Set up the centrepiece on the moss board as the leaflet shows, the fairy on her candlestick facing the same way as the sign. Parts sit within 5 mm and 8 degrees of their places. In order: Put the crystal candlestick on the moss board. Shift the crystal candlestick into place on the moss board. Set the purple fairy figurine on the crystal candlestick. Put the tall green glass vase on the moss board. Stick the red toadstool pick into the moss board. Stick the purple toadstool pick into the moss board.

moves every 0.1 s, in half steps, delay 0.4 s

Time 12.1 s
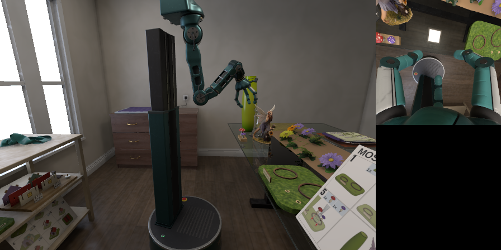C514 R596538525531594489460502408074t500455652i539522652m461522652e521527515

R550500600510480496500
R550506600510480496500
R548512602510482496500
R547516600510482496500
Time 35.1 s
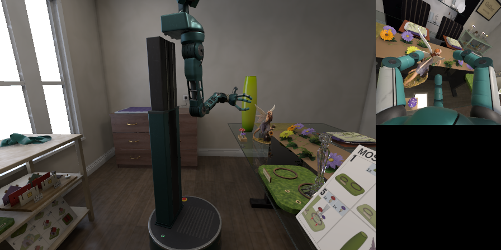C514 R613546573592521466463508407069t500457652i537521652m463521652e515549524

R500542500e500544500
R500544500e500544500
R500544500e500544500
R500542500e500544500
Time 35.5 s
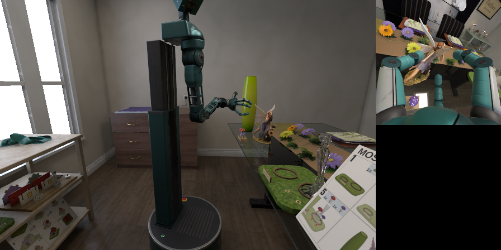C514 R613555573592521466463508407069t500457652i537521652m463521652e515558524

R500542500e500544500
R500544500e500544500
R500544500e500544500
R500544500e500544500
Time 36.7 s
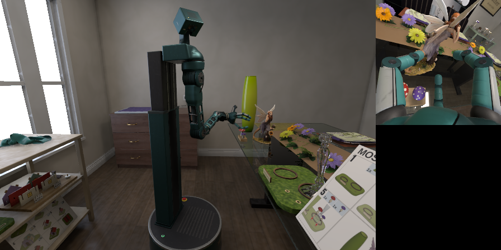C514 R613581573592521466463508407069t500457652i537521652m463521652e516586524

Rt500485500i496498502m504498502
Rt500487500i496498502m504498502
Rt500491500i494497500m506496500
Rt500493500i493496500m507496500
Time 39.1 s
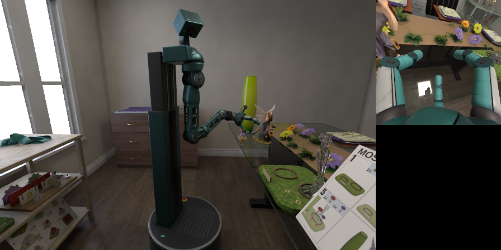C514 R613579531581539457446520418074t500455652i539523653m461522653e505586512

R511472390516516510500
R511470390516516510500
R511470390516516510500
R511468390516516513500
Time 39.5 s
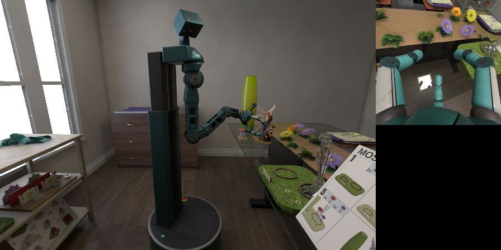C514 R615575508573550454437524426074t500455652i539523653m461522653e506587514

R510466391516516513500
R510464391517516511500
R510462391517516511500
R508460393516514510500
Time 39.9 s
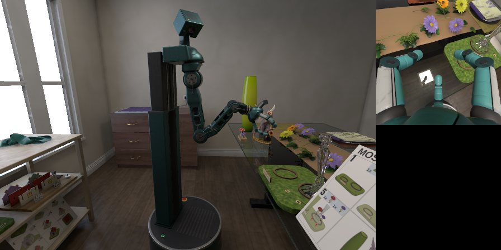C514 R617569485564561453428527436074t500455652i539523653m461522653e519586513

R507458394516514510500
R507458394517516511500
R507456394516516513500
R504456394514514511500
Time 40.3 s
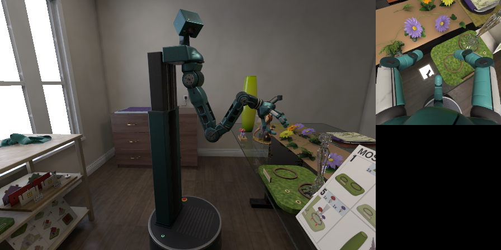C514 R619562462554571455419528448074t500455652i539523653m461522653e538580500

R504454394516514510500
R503456395516514510500
R501458400514514508500
R498466411511512508500
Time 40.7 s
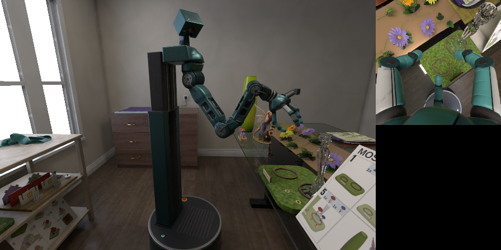C514 R620554440543580459412526460074t500455652i539523653m461522653e550569482

R500472424510510507500
R501486439507508504500
R503498455506506503500
R501502476
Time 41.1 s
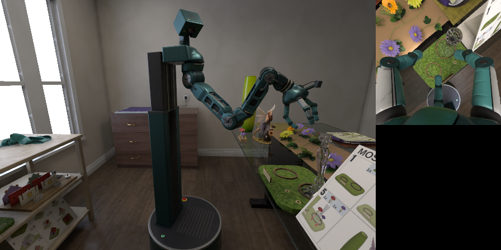C514 R620544417532588465407523473074t500455652i539523653m461522653e557549463

R501500493
hold
hold
R507520493
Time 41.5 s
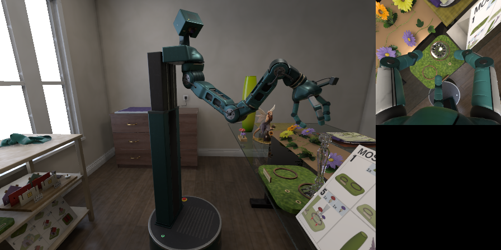C514 R620543407528591468405521478074t500455652i539523653m461522653e558542457

R516542484499500501500
R520556480
R520554480
R516544484
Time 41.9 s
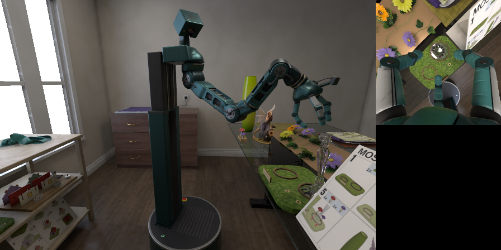C514 R620543407528590468405522478074t500455652i539523653m461522653e557541457

R510534490
R504518496
hold
hold
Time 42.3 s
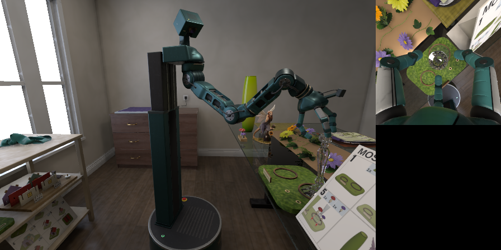C514 R624555403527591468405521478074t500455652i539523653m461522653e557544458

hold
Rt500503500i497499500m503498500
Rt500505500i496497500m505497500
hold
Rt500505500i495497500m505497500
Rt500505500i495497500m505497500
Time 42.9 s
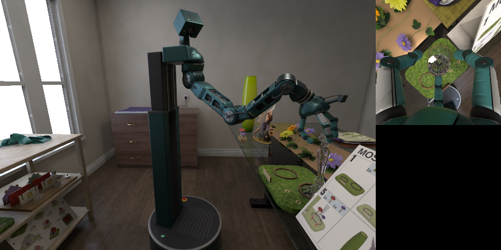C514 R625557402527591467405521478073t500455652i539522653m462522653e557545459

Rt500505500i495497500m505497500
Rt500505500i495497500m505497500
Rt500505500i495497500m505497500
Rt500505500i495497500m505497500
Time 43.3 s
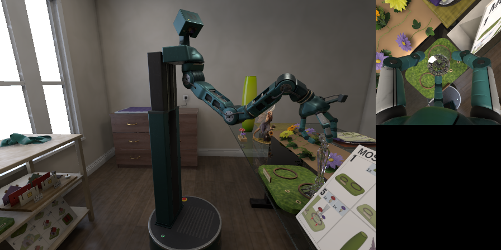C514 R625557402527590467405521478060t500461652i533519653m467519653e557545459

Rt500505500i495497500m505497500
Rt500505500i495497500m505497500
Rt500505500i495497500m505497500
Rt500505500i495497500m505497500
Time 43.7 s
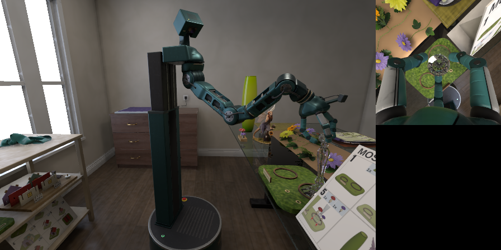C514 R625557402527590467405521478049t500467652i528516653m473516653e557545459

Rt500505500i500500499m505497499
Rt500501500i497498499m502499499
Rt500506497i489494495m509495495
Rt500511495i482490492m515491492
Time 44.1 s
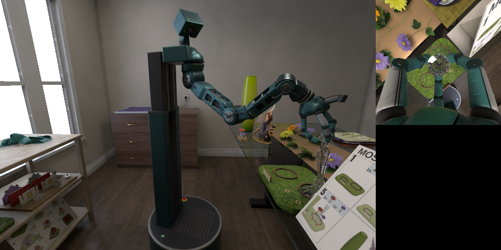C514 R625557402527590467405521478037t500473652i524514653m478513653e557545459

hold
hold
Ri485491493m514492494
hold
hold
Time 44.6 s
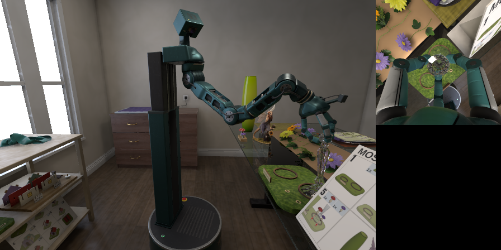C514 R625557402527591468405521478033t500475652i522513652m480511652e557545459

R500498500
hold
R500492500
R500486500
R499482501501500499500t500512496i484490493m515492493
R496482501504500499500t500513494i482489491m517491491
R489482503506502497500t500515494i480488490m519489490
R484484504506502497500t500515493i479487489m520489489
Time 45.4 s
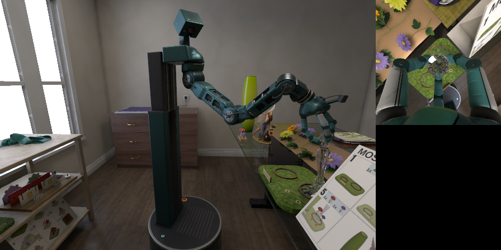C514 R625557402527591468405521478033t500475652i522513652m480511652e557544459

R482490507506500497500
R482494507
R487496504503500500500
hold
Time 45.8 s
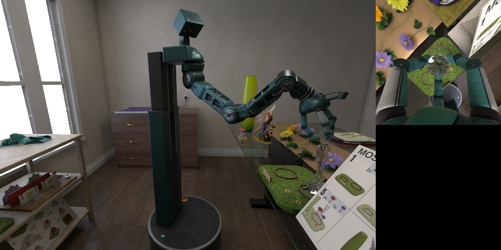C514 R623554402528591471405523479032t500475652i522513652m481511652e556543457

hold
hold
R501498501
R503500497
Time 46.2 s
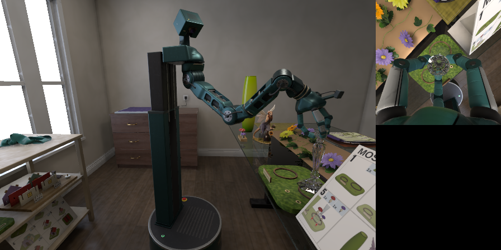C514 R621553403529592473405524480032t500475652i522513652m481511652e555544457

R506502494
R507502493
R507500493
R507500493
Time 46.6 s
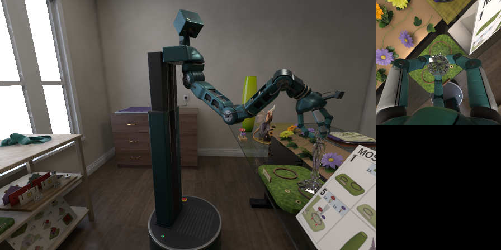C514 R622554403529592473405524480032t500475652i522513652m481511652e555544457

R507500493500500497500
R506502494
R503504497
R501506499
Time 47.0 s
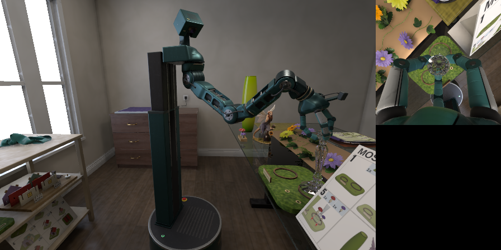C514 R623555401529592473405524480032t500475652i522513652m481511652e556542456

R500508500
R500508500
R499510501
R499498501
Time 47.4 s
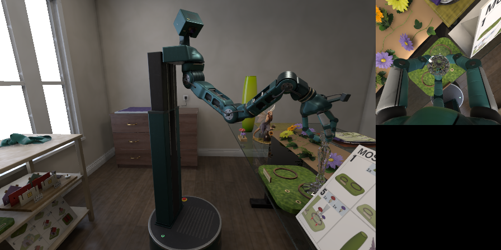C514 R624556400530592473405525480032t500475652i522513652m481511652e556542456

R501496501
R504496499
hold
hold
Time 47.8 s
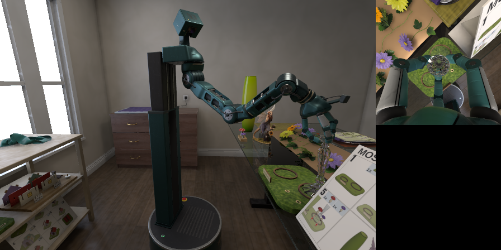C514 R624557400530592473405525480032t500475651i522513652m481511652e555543456

hold
hold
R499500501
R497502500i479487489m519490490
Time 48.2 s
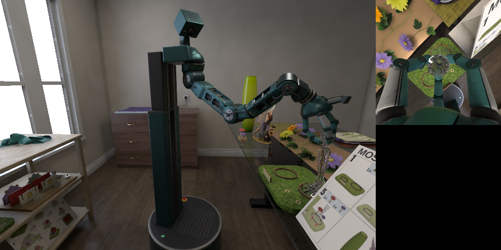C514 R624557400529592473405524480032t500475652i522513652m481511652e556542456

R497504500
R499502501
R499504501
R499504501
